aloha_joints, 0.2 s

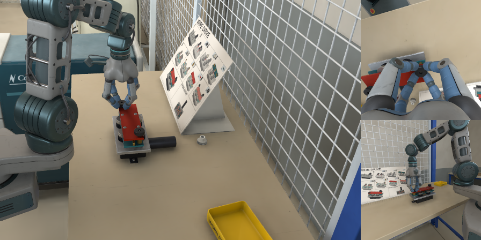R joints 20 -51 5 117 0 58 19, 492 109 112, 0 0 -100, 98 20 0, 22, tips 0 -20 156, 20 0 157, 0 21 157, -21 0 157. Torso joints 577. Base. Camera 24 -908 773, 48 69 -54, 84 -54 6
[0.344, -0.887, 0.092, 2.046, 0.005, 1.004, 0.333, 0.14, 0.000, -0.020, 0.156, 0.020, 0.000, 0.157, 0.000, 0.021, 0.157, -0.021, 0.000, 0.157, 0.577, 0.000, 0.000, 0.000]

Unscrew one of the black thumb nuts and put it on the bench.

[0.383, -0.937, 0.111, 2.019, 0.004, 1.010, -0.125, 0.05, 0.000, 0.009, 0.137, -0.024, 0.000, 0.121, 0.000, -0.026, 0.119, 0.025, 0.000, 0.120, 0.577, 0.000, 0.000, 0.000]
